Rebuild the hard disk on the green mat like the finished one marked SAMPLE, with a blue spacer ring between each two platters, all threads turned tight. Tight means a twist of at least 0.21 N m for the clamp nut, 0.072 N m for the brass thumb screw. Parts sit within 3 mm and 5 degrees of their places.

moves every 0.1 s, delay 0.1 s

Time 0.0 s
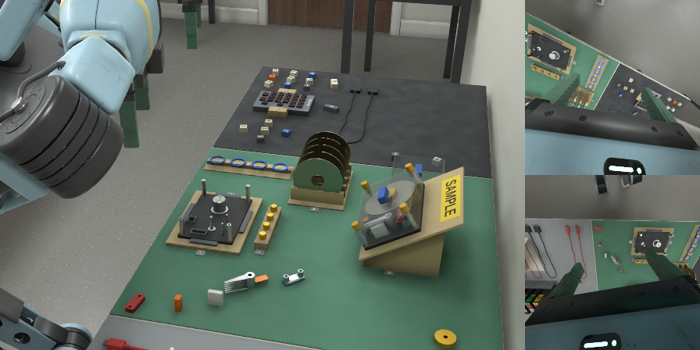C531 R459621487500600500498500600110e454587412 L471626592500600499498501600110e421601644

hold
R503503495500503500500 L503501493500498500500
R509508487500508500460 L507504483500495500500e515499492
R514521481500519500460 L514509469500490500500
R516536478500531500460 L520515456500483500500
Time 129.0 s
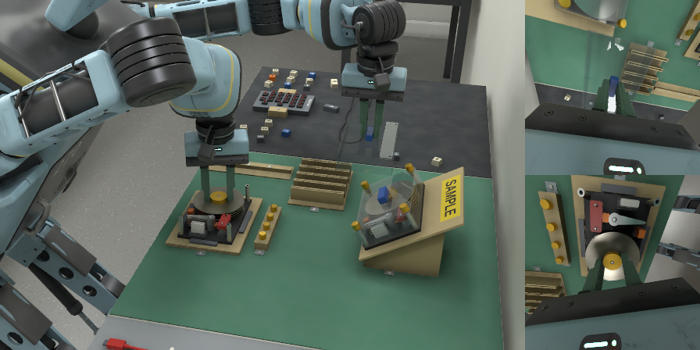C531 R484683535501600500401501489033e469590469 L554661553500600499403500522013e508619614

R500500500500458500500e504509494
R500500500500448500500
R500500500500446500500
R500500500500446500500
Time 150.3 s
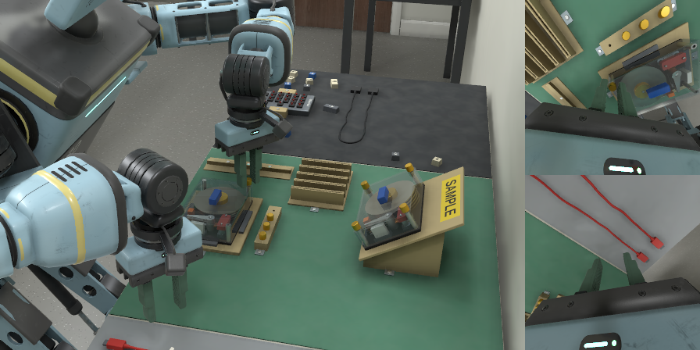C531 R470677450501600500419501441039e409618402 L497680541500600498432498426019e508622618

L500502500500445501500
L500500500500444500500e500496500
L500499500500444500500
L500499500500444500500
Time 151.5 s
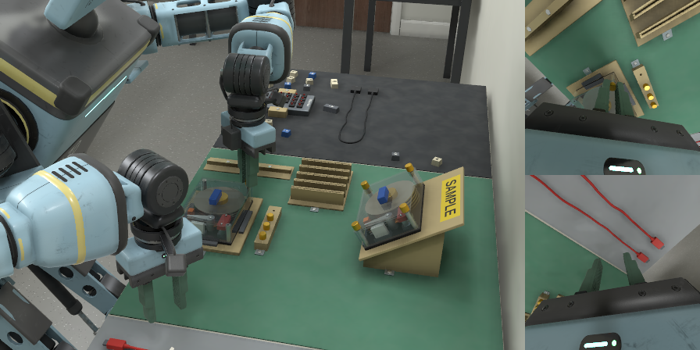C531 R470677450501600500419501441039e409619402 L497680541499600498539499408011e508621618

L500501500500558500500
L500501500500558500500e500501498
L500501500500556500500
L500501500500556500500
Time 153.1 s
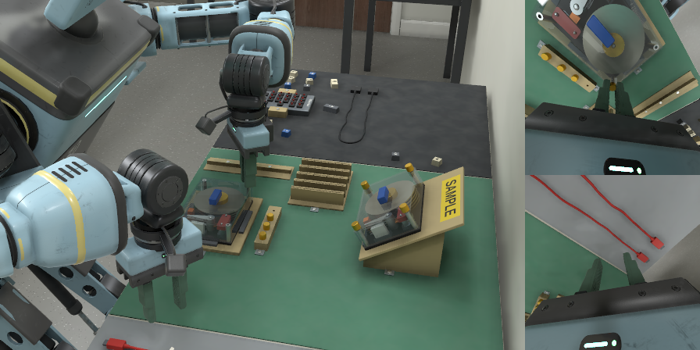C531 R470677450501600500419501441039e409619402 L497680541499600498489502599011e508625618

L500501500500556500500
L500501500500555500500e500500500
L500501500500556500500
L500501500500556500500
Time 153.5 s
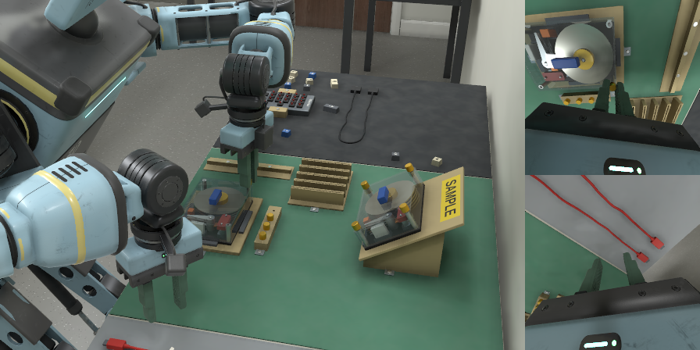C531 R470677450501600500419501441039e409619402 L497680541499600498568502574012e508626618

L500501500500556500500
L500501500500556500500e500500500
L500501500500546500500
L500501500500524500500
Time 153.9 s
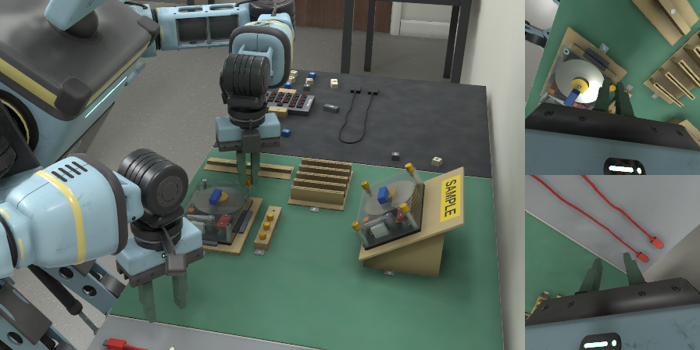C531 R470677450501600500419501441039e409619402 L497680541499600498600501504012e508627618

hold
hold
L500501500500476500510
L500501500500453500508
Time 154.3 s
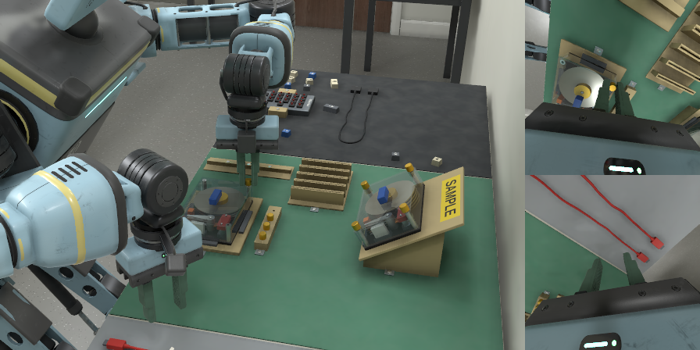C531 R470677450501600500419501441039e409619402 L497680541499600498599501512020e508627618

L500500500500445500500
L500500500500446500500e500497500
L500500500500445500500
L500500500500446500500
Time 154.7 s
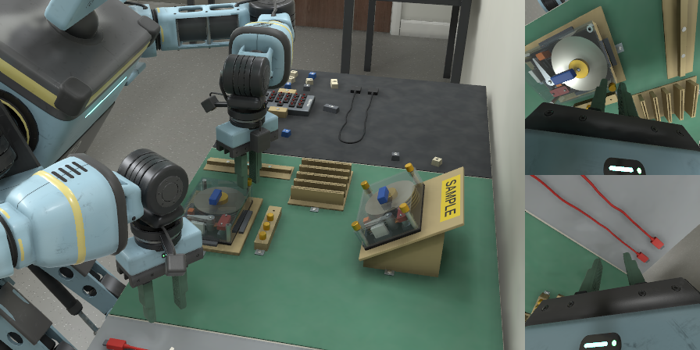C531 R470677450501600500419501441039e409619402 L497680541499600498558502581020e508626618

L500500500500445500500e500498501
L500500500500445500500
L500499499500445500500
L500500499500445500500e500497500
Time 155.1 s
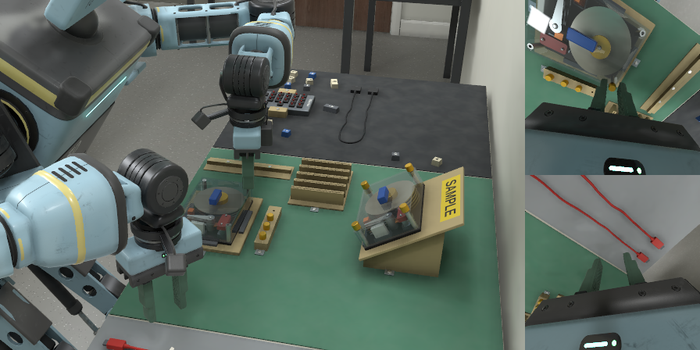C531 R470677450501600500419501441039e409619402 L497680541499600499479501598020e508626618

L500500500500445500500
L500500500500446499500
L500500500500445499500
L500500500500445500500e500496501
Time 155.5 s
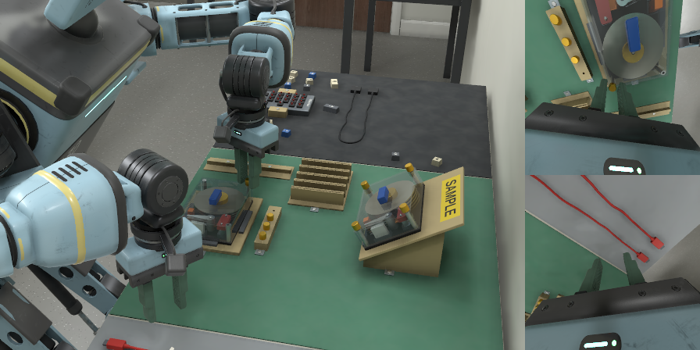C531 R470677450501600500419501441039e409619402 L497680541499600499413500550020e508625618

L500500500499445500500
L500500501500446500500
L500500500500446500500
L500500500500445500500
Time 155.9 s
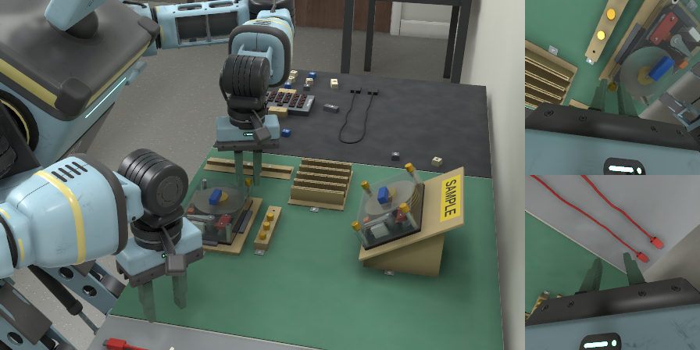C531 R470677450501600500419501441039e409619402 L497680541499600499405499470020e508624618

L500500500500445500500e500496501
L500500500500445500500
L500499500500445500500
L500499500500446500500
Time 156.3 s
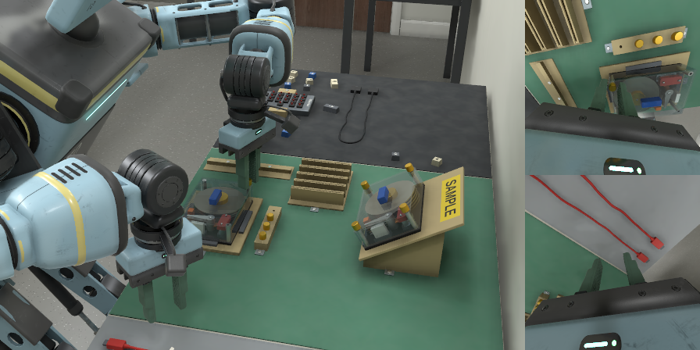C531 R470677450501600500419501441039e409620402 L497680541499600498459498409020e508623618

L500500500500445500500e499494499
L500501500500445500500
L500501500500446500500
L500501500500445500500
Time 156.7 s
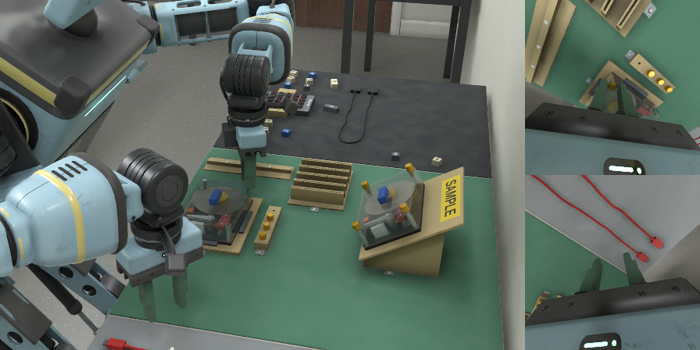C531 R470677450501600500419501441039e409619402 L496680541499600498539499408020e508622618

L500499500500445500500
L500500500500453500480
L500500500500492500500e500498500
L500500500500534500500
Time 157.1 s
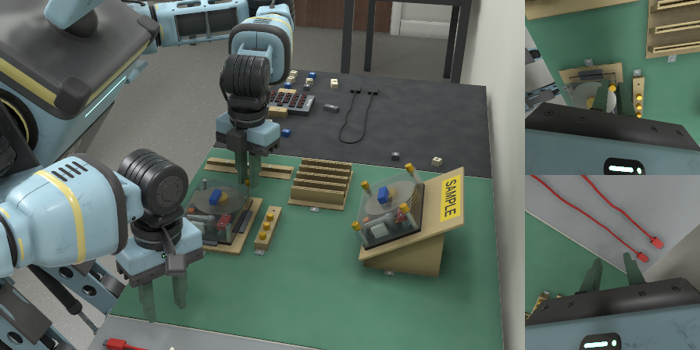C531 R470677450501600500419501441039e409619402 L497680541499600498581500441012e508621618

L500500500500553500500
L500500500500556500500e500501499
L500500500500556500500
L500500500500556500500
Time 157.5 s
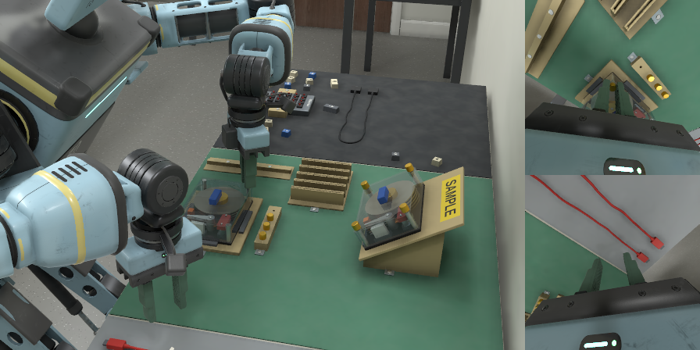C531 R470677450501600500419501441039e409619402 L497680541499600498511498401012e508622618

L500500500500556500500
L500500500500556500500e500500499
L500500500500556500500
L500500500500556500500
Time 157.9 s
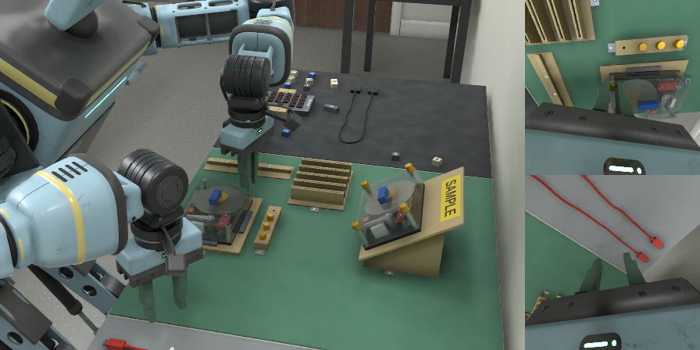C531 R470677450501600500419501441039e409619402 L497680541499600498432498426012e508623618

L500500500500556500500
L500500500500556500500e500500500
L500500500500556500500
L500500500500556500500
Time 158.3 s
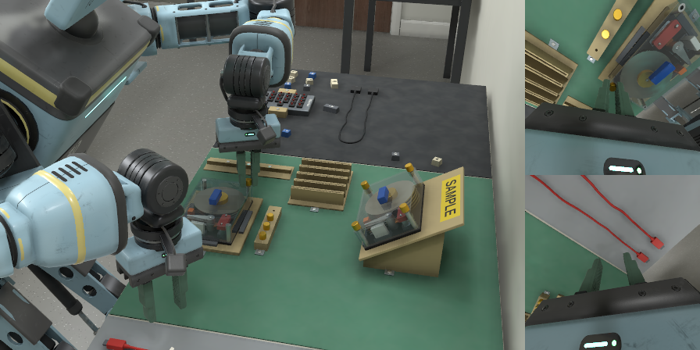C531 R470677450501600500419501441039e409619402 L497680541499600499400499502012e508624618

L500500500500556500500
L500500500500556500500e500500500
L500500500500557500500
L500500500500556500500
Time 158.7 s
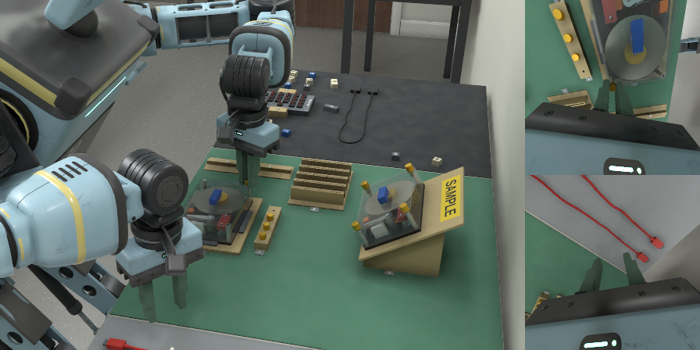C531 R470677450501600500419501441039e409619402 L497680541499600499436501577012e508625618

L500500500500556500500
L500500500500556500500e500500500
L500500500500556500500
L500500500500556500500
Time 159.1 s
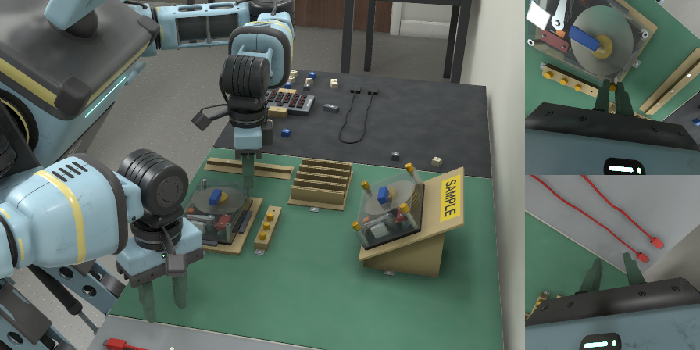C531 R470677450501600500419501441039e409619402 L497680541499600498516502599012e508626618

L500500500500557500500e500500500
L500500500500556500500
L500500500500556500500
L500500500500556500500
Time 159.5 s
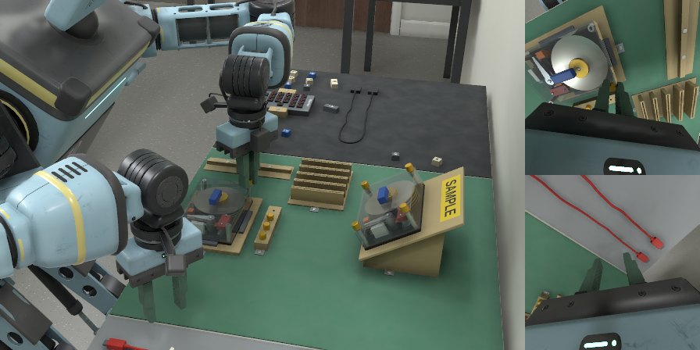C531 R470677450501600500419501441039e409619402 L497680541499600498585502552012e508627618

L500500500500555500500e500500500
L500500500500539500500
L500500500500516500500
hold
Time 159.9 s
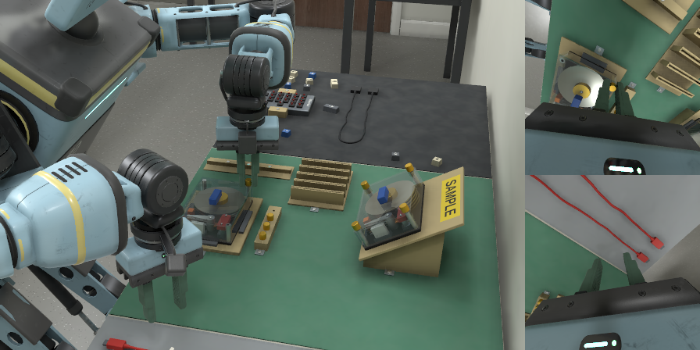C531 R470677450501600500419501441039e409619402 L497680541499600498600501499012e508627619

hold
L500500500500477500510
L500500500500453500508
L500500500500444500500e500498500
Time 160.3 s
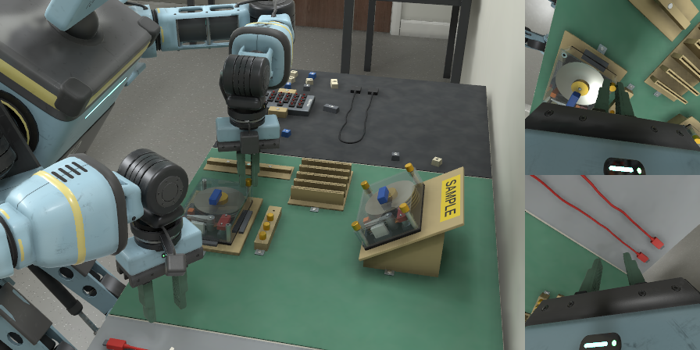C531 R470677450501600500419501441039e409619402 L497680541499600498594501533022e508627618

L500500500500444500500
L500500500500444500500
L500500500500444500500e500498500
L500500500500444500500
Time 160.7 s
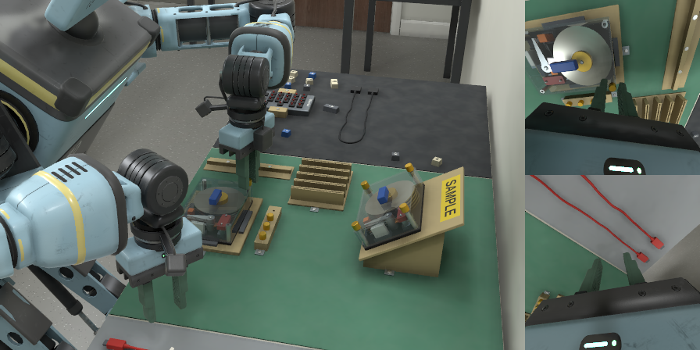C531 R470677450501600500419501441039e409619402 L497680541499600498537502593020e508626618

L500499500500444500500
L500500500500444500500e500497501
L500500500499444500500
L500500499499444500500
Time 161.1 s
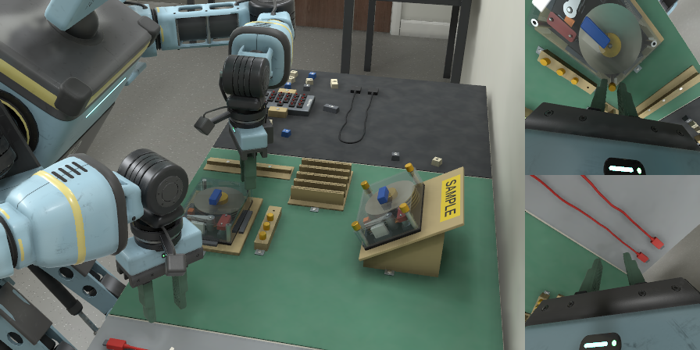C531 R470677450501600500419501441039e409619402 L497680541499600498454501589020e508626618

L500500500500444500500
L500500500500444500500e500496500
L500500500500444500500
L500500500500444500500
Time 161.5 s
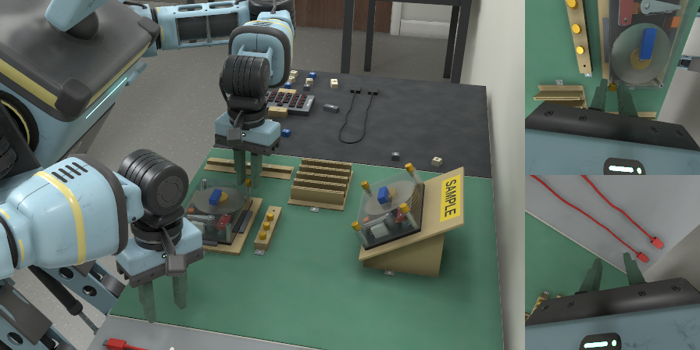C531 R470677450501600500419501441039e409620402 L497680541499600498403500524020e508625618

L500499500500444500500
L500500500500444500500e499495499
L500500500500444500500
L500500500500444500500
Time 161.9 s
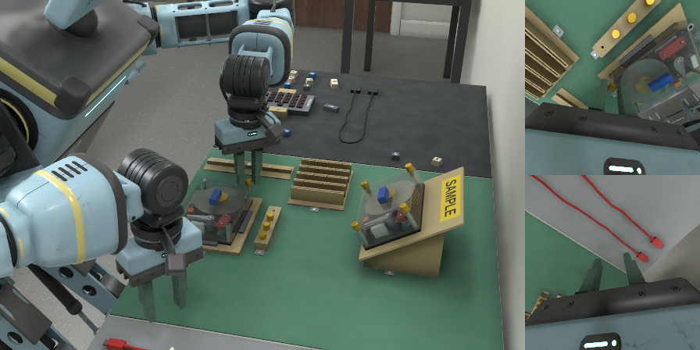C531 R470677450501600500419501441039e409618402 L497680541499600498418498443020e508623618

L500502501500444500500
L500500500500445500500e500496500
L500500500500444500500
L500499500500444500500
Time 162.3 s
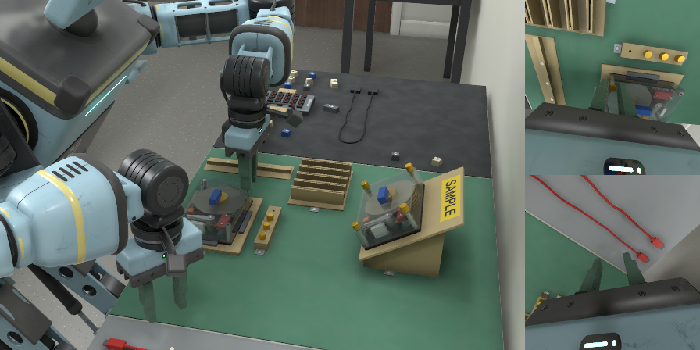C531 R470678450501600500419501441039e409619402 L497681541499600498489498401020e508623618

L500499500500444500500
L500500500500444500500e500497500
L500500500500444500500
L500500500500446500481
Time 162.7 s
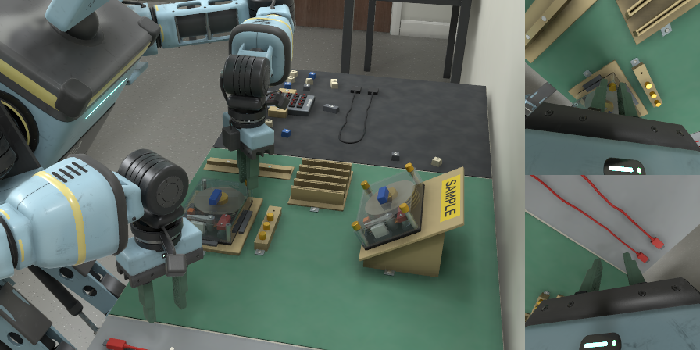C531 R470677450501600500419501441039e409620402 L497680541499600498568499426020e508622618

L500500500500478500500
L500500500500523500500e500500500
L500500500500549500500
L500500500500556500500e500502500
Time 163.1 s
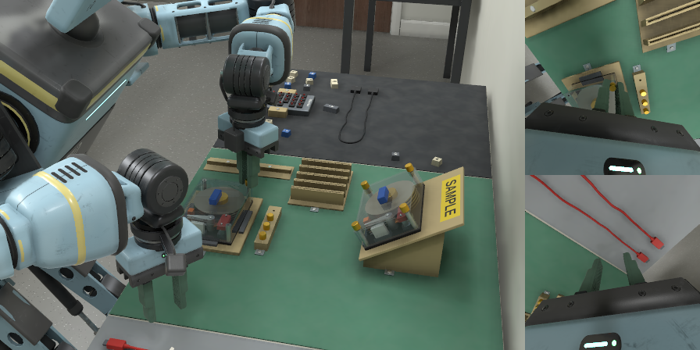C531 R470677450501600500419501441039e409620402 L497680541499600498556499417012e508622619

L500500500500556500500
L500500500500556500500
L500500500500556500500e500501499
L500500500500557500500
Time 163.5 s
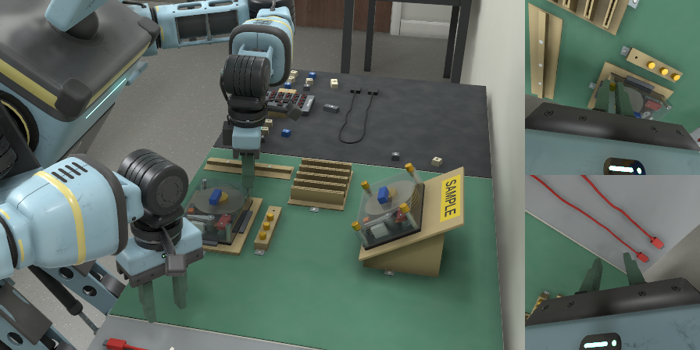C531 R470677450501600500419501441039e409619402 L497680541499600498475498403012e508623618

L500500500500557500500
L500500500500557500500e500501499
L500500500500556500500
L500500500500555500500
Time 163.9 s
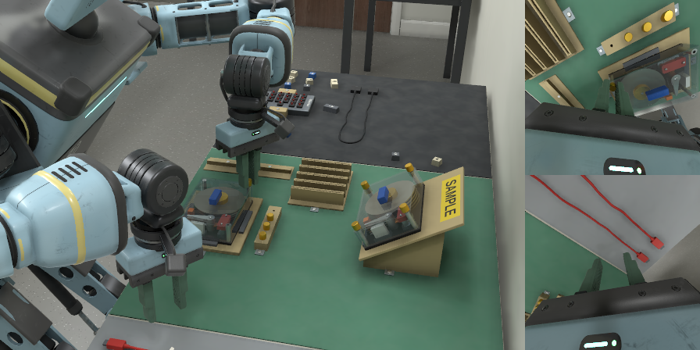C531 R470677450501600500419501441039e409619402 L497680541499600498410498456012e508624618

L500500500500556500500
L500500500500556500500e500500500
L500500500500556500500
L500500500500556500500
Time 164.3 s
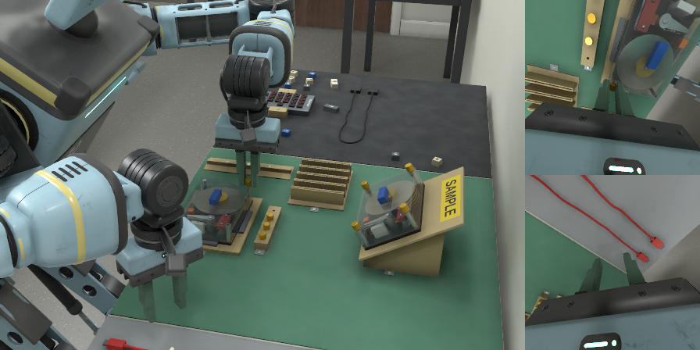C531 R470677450501600500419501441039e409619402 L497680541499600499408500538012e508625618

L500500500500556500500
L500500500500556500500e500500500
L500500500500556500500
L500500500500556500500
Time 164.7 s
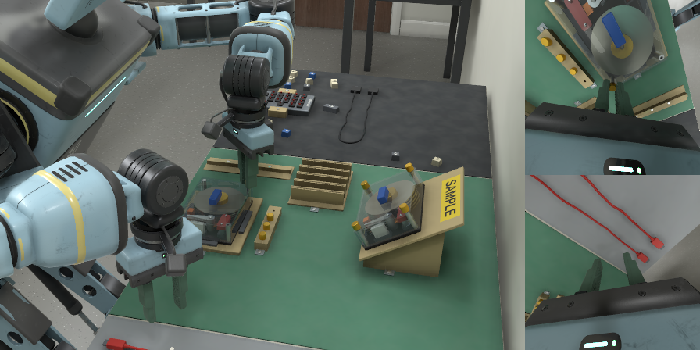C531 R470677450501600500419501441039e409619402 L497680541499600498468501595012e508626618

L500500500500556500500e500501500
L500500500500556500500
L500500500500557500500
L500500500500557500500e500500500
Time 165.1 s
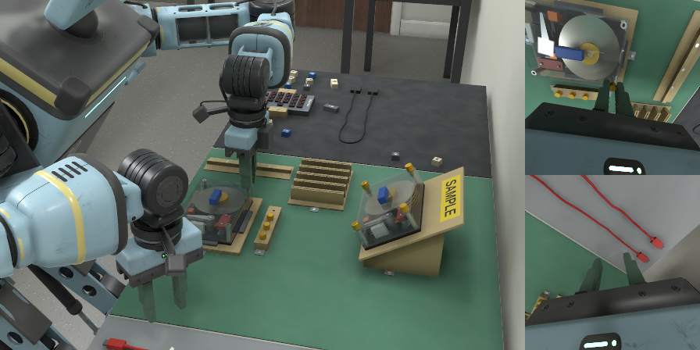C531 R470677450501600500419501441039e409619402 L497680541499600498551502586012e508627618

L500500500500556500500
L500500500500556500500
L500500500500556500500
L500500500500545500500e500500500
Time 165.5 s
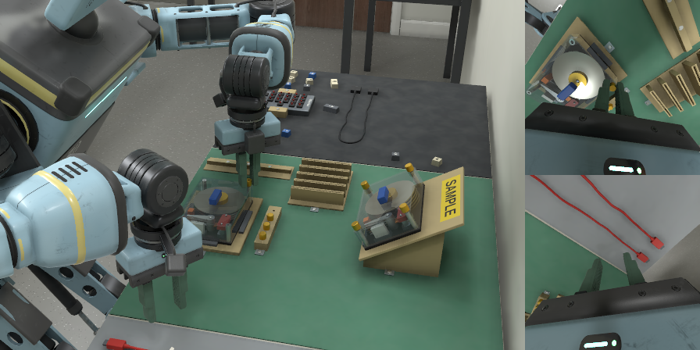C531 R470677450501600500419501441039e409619402 L497680541499600498598501519012e508628618

L500500500500524500500
hold
hold
L500500500500476500510
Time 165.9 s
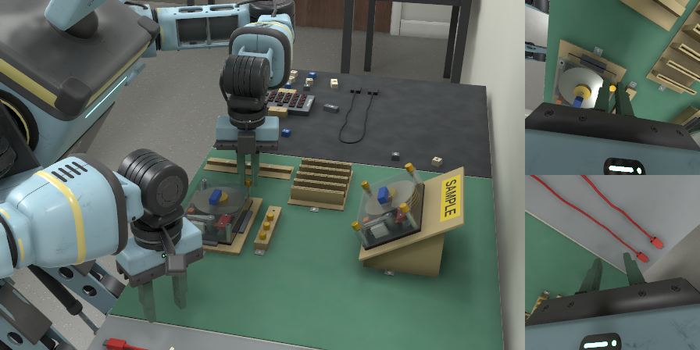C531 R470677450501600500419501441039e409619402 L497680541499600498600501498012e508627618

L500500500500452500507
L500500500500444500500e500498500
L500500500500443500500
L500500500500443500500
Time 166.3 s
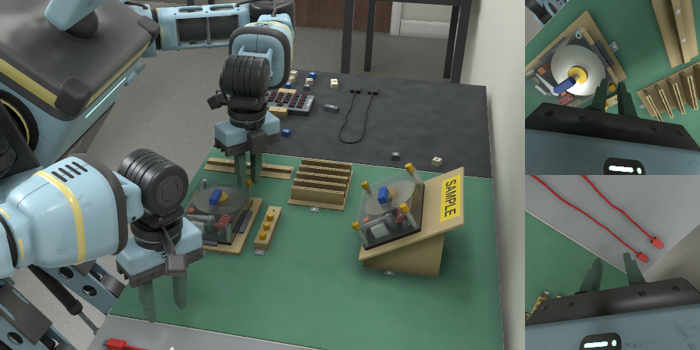C531 R470677450501600500419501441039e409619402 L497680541499600498572502570019e508627618

L500500500500444500500e500497500
L500500500500443500500
L500500499500443500500
L500500499499443500500
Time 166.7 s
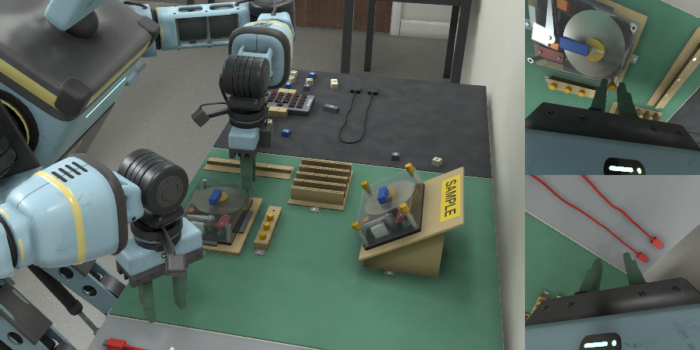C531 R470677450501600500419501441039e409619402 L497680541499600499494501600019e509626618

L500500500499443500500e499496500
L500500501500444500500
L500500500500443500500
L500501500500443500500
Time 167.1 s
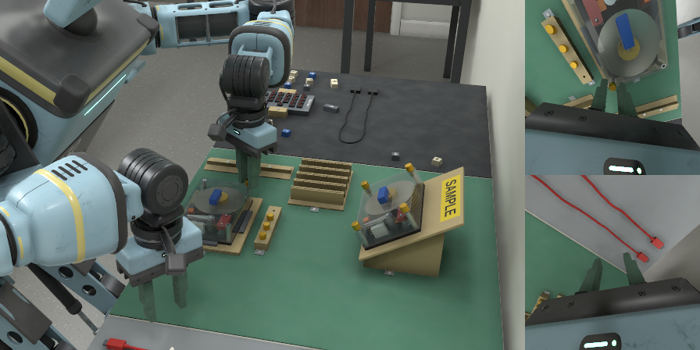C531 R470677450501600500419501441039e409618402 L497681541499600498420500560019e508625618

L500500500500443500500e500496499
L500500500500443500500
L500499500500443500500
L500499500500444500500
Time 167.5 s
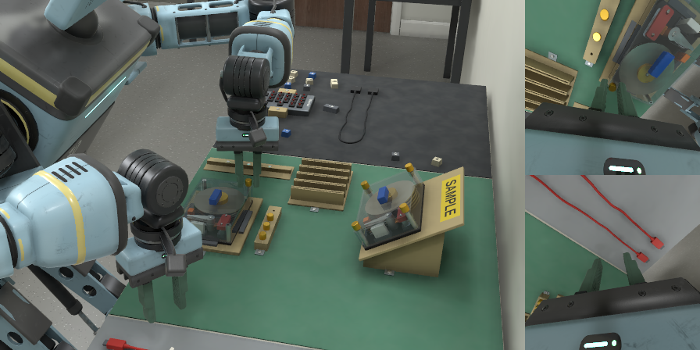C531 R470677450501600500419501441039e409619402 L497680541499600498402499478019e508624618

L500500500500444500500e500497501
L500500500500443500500
L500500500500451500481
L500500500500490500500
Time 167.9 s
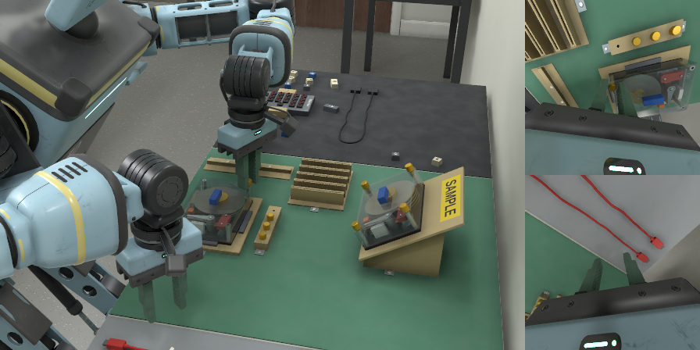C531 R470677450501600500419501441039e409619402 L497680541499600498449498414013e508624618

L500500500500533500500e500499501
L500500500500552500500
L500500500500555500500
L500500500500555500500
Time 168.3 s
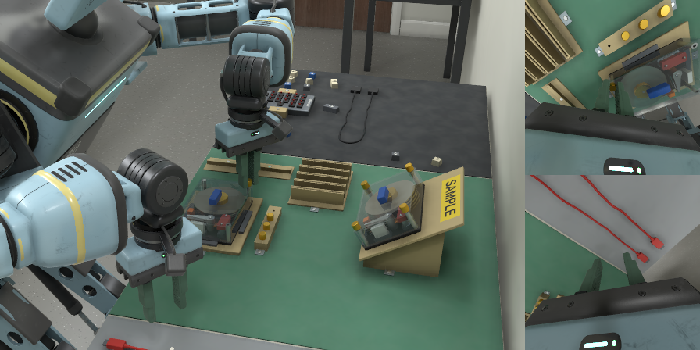C531 R470677450501600500419501441039e409619402 L497680541499600499408498462012e508624618

L500500500500555500500e500500500
L500500500500556500500
L500500500500555500500
L500500500500555500500
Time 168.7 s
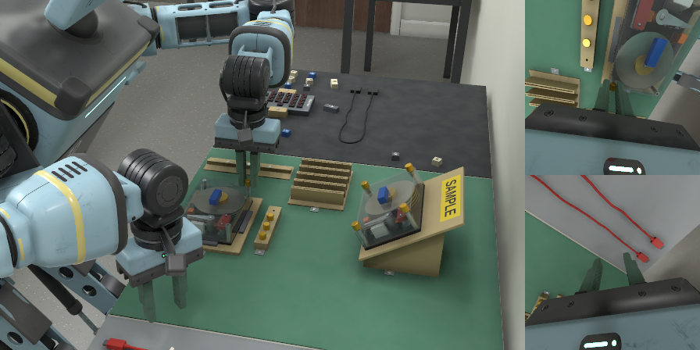C531 R470677450501600500419501441039e409619402 L497680541499600499410500544012e508625618

L500500500500555500500e500500500
L500500500500556500500
L500500500500556500500
L500500500500555500500e500501500
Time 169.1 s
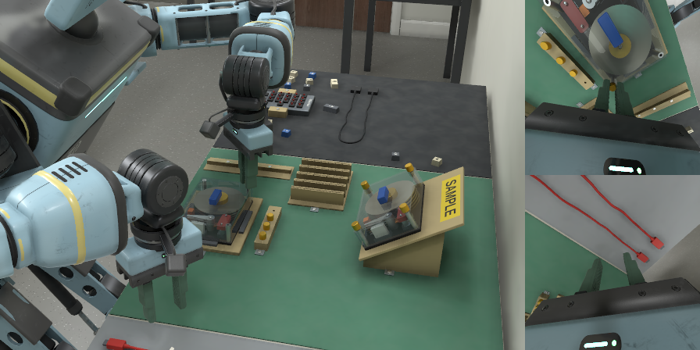C531 R470677450501600500419501441039e409619402 L497680541499600498473501596012e508626618

L500500500500555500500
L500500500500555500500
L500500500500555500500e500501501
L500500500500555500500
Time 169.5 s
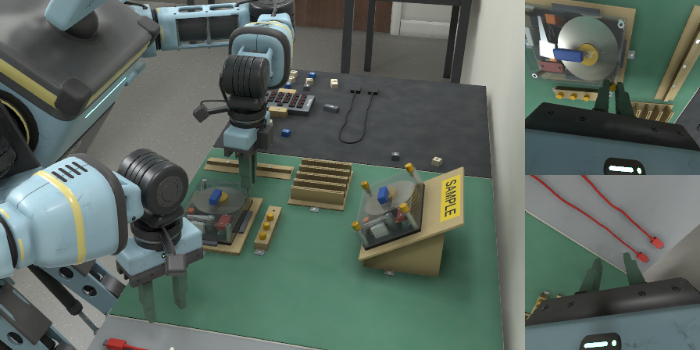C531 R470677450501600500419501441039e409619402 L497680541499600498554502584012e508627618

L500500500501551500500
L500500500501532500500
L500500500500512500500
hold
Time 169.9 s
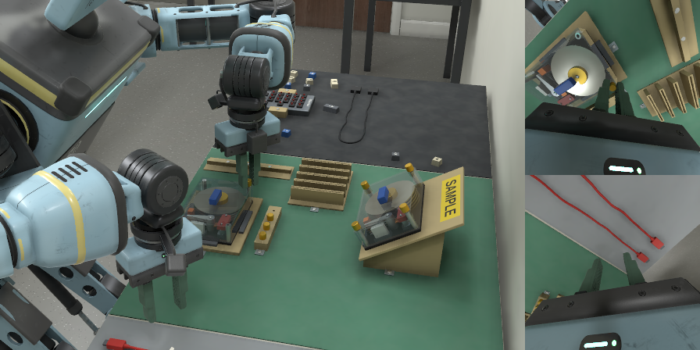C531 R470677450501600500419501441039e409619402 L497680541499600498587502549012e508627618

hold
L500500500500524500500e500498501
L500500500500545500500
L500500500500533500500
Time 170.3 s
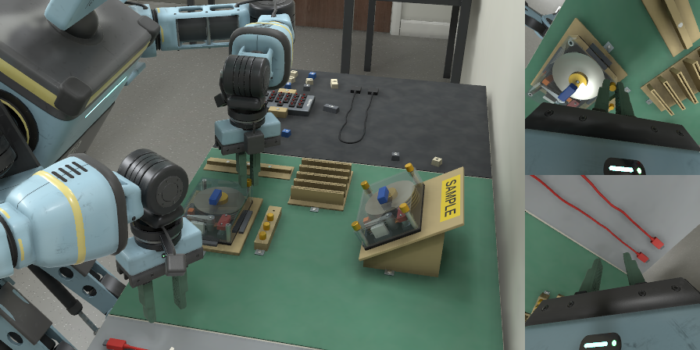C531 R470677450501600500419501441039e409619402 L497680541499600498599501517012e508627618

hold
hold
hold
L500500500500501500510
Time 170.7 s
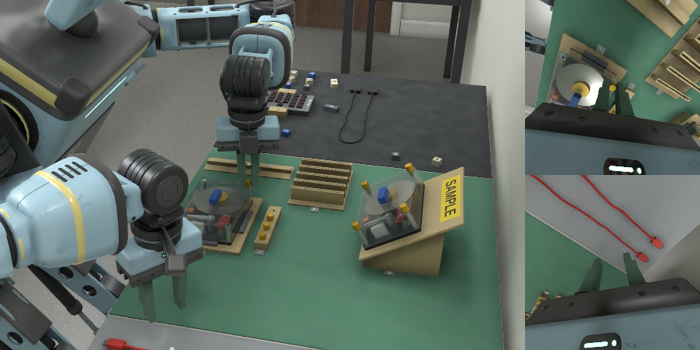C531 R470677450501600500419501441039e409619402 L497680541499600498600501508012e508627618

L500500500500501500508
hold
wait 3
L500493500500497500500
L500485499500493500503
